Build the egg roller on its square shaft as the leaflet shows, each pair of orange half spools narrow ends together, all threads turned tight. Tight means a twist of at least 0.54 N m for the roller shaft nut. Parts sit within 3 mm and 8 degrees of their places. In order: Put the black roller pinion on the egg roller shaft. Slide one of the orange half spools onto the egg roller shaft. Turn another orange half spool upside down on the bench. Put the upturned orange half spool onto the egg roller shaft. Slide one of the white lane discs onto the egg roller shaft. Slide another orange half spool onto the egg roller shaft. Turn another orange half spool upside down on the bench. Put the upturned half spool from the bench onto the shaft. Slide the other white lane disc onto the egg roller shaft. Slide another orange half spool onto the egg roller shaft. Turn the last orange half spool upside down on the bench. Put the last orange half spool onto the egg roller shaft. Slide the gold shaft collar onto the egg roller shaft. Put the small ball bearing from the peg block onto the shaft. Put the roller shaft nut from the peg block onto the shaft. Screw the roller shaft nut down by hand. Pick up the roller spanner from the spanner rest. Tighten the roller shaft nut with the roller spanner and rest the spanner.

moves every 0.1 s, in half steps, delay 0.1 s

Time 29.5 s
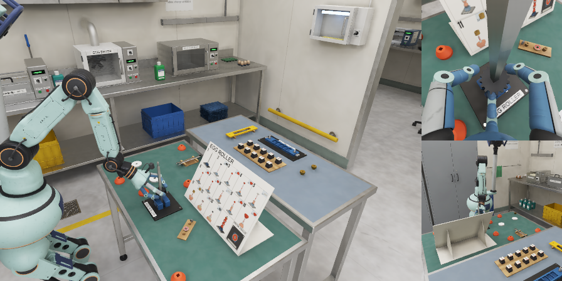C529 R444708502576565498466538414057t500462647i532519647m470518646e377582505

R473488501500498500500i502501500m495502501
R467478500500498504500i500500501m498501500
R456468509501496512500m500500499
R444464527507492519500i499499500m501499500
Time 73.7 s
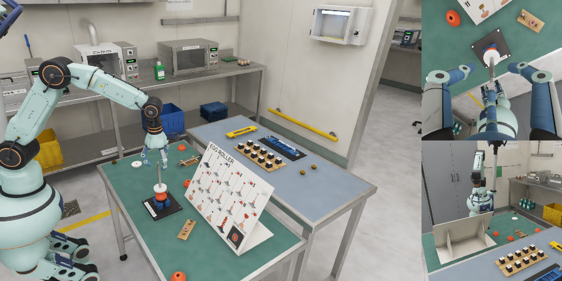C529 R445662502503600500457501410066t500459646i536520646m464521647e359566499

R456480548501486454500t500503500i496498500m504498500
R457504546502486452500t500499500i500500501m500500501
R460520544505486454500t500499500m499500500
R461530542506486457500i501501500
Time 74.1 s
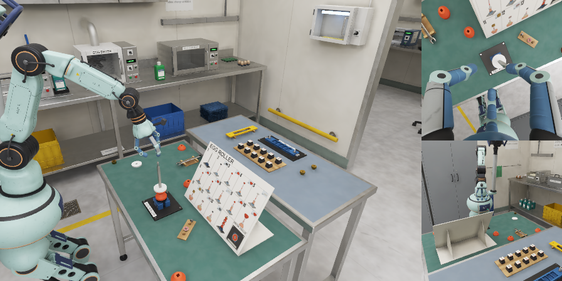C529 R437659512536593503469515406060t500461646i533519647m467519647e338556499

R465538539507486459500
R467542538508486462500
R471544535509488465500
R475542530510490469500
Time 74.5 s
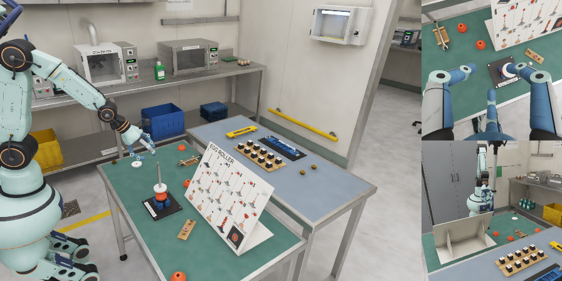C529 R430667520561578512485527405062t500461646i533519646m466519647e333555500

R482532525507492479500
R489520515504494486500
R495508506
hold
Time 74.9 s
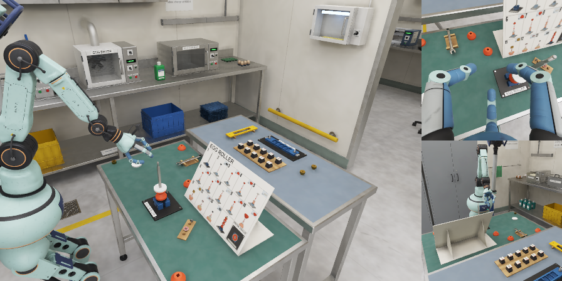C529 R427673524571568519493532406062t500461646i533520646m466519647e337556501

R500500500
hold
B501500500
B509498500
B523494501
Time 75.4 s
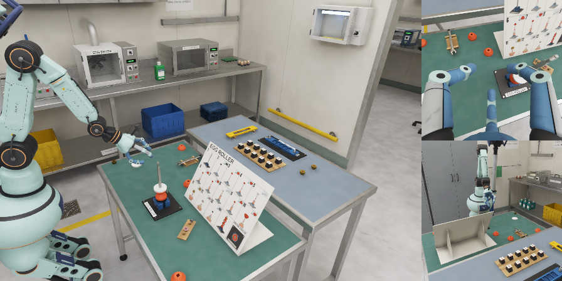C529 R427672525571568519494533406062t500461646i533520646m466519647e338556502

B538490501
B548487501
B551487501
B546488501
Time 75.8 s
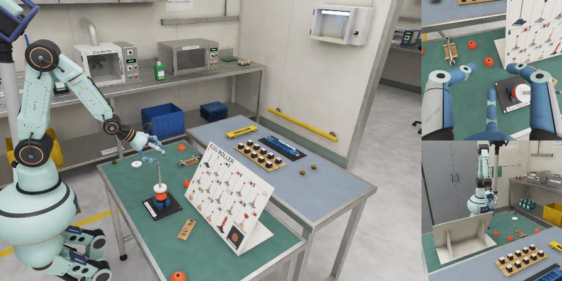C529 R447673532571568519494533406062t500461646i533519646m466519647e357556508

B536491501
B521495501
hold
hold
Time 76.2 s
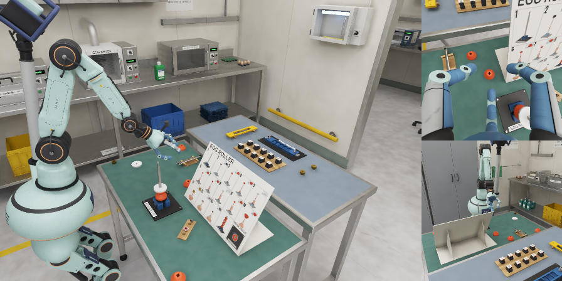C529 R458673536570568519494532406062t500461646i533520646m466519647e367556512

hold
hold
hold
hold
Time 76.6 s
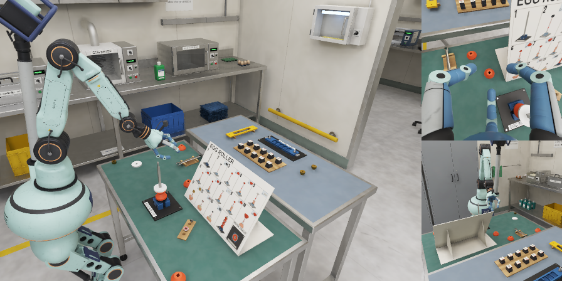C529 R456673535571568519494533406062t500461646i533520646m466519647e366556512

hold
R507514503497496497500
R517532506494492495500
R534560511487488500500
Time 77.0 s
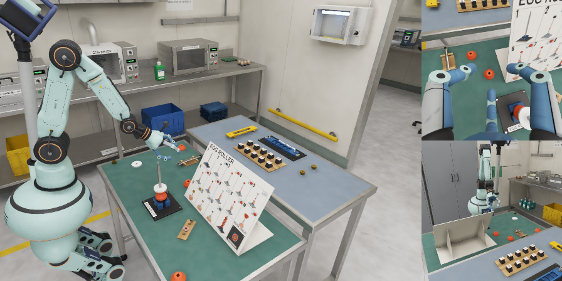C529 R458676536571567520497531405062t500461646i533520646m466519647e371558513

R546580515479482508500
R548578516477482522500
R540562514476488537500
R529542509478494547500
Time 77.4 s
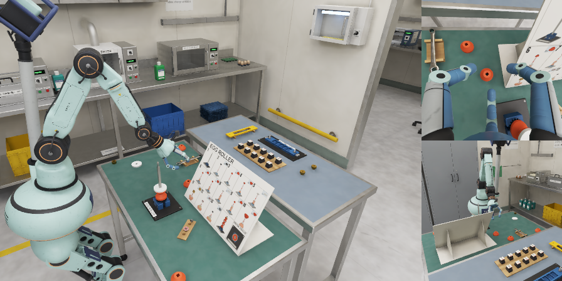C529 R467692539557581515505515401062t500461646i533520646m466519647e387567518

R523530508482496549500
R521526507484496550500
R521530507485496551500
R520546505488496550500
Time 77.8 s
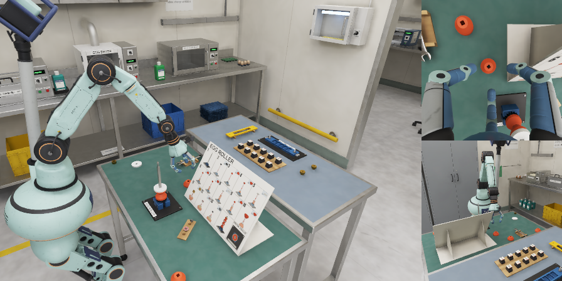C529 R471699541523597505505504400062t500461646i533520646m466519647e398575521

R518560504490496546500
R512558503493498530500
R504544502496500514500
R497522501
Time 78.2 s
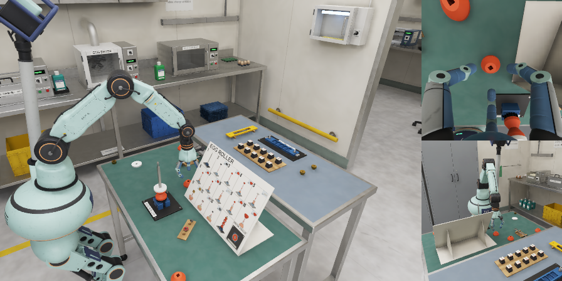C529 R473710541500600500506500400062t500461646i533520646m466519647e410589524

hold
R500500500
hold
hold
R497516501500504500500
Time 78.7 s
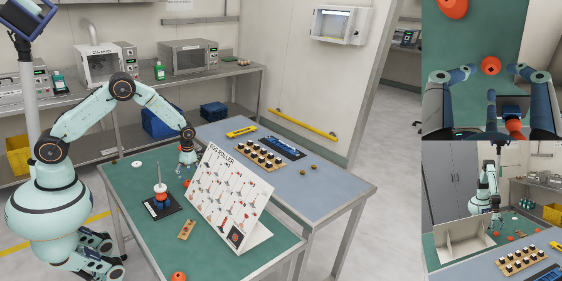C529 R473711541500600500506500400062t500461646i533520646m466519647e411589524

R497534501501506498500
R497546501503506499500
R497548501
R500542500500502500500
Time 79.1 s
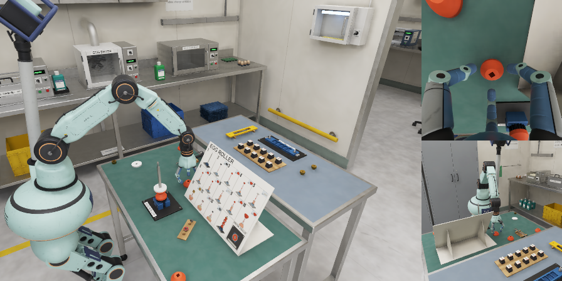C529 R472720541500600501502501400062t500461646i533520646m466519647e414594525

R500534500
R502520501
hold
Rt500504500i496497500m504498500
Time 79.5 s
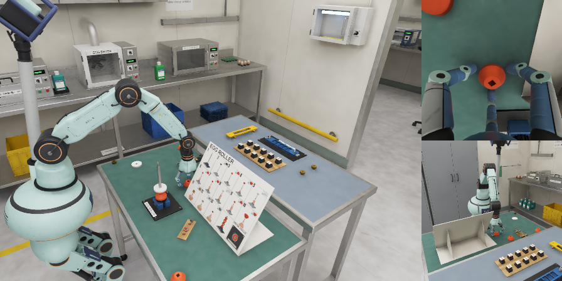C529 R472724541500600500502500400062t500461646i533520646m466519646e415597526

Rm504498501
Rt500504501
Rt500504501i496498501
Rt500505500i496498500m504498500
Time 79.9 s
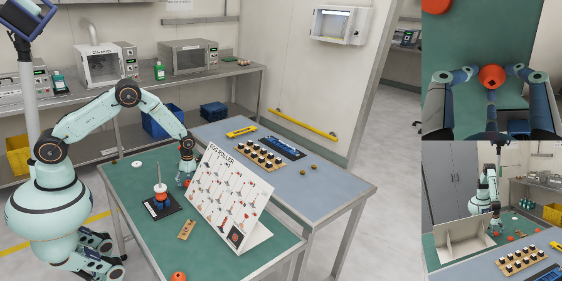C529 R472724541500600500502500400055t500465647i529517647m467519646e415597526

Rt500506500i496498500m500500501
R500508500t500506500i495497500
Rt500506500m500501500
Rt500502499i499499499m501500500
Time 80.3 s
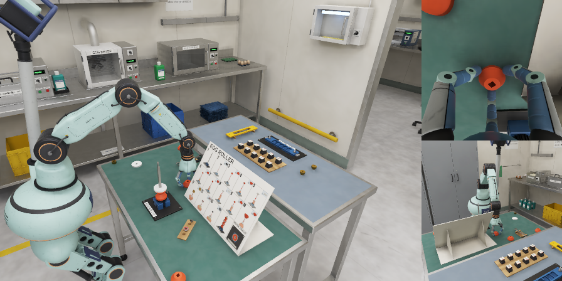C529 R472724541500600500502500400049t500471647i526516647m467519646e415597526

Rt500504498i495496498m506496499
Rt500507498i491494497m510494498
Rt500507498m509495498
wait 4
R500498500
R500484500
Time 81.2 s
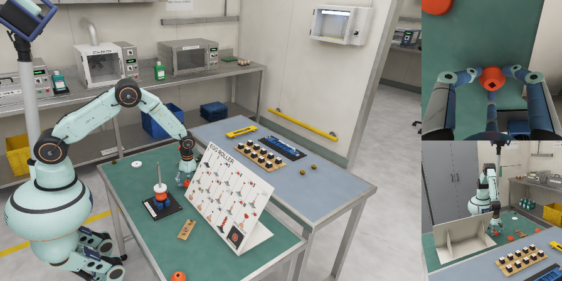C529 R472724541500600500502500400046t500472646i525515646m468518646e415597526

R498458499
R492434494500502500500
R474412484500508500500
R454400475500516500500
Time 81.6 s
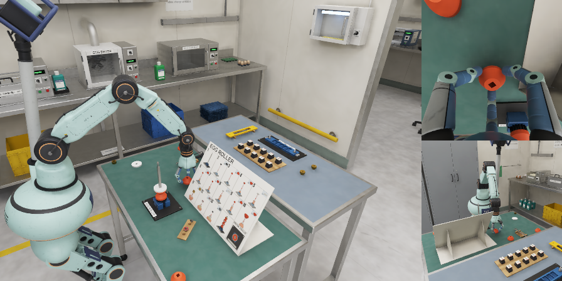C529 R471714541500600500500500400046t500472646i525515646m469518646e409587524

R441396466502520501500
R434400461501522503500
R434402456498524504500
R436402453498526504500
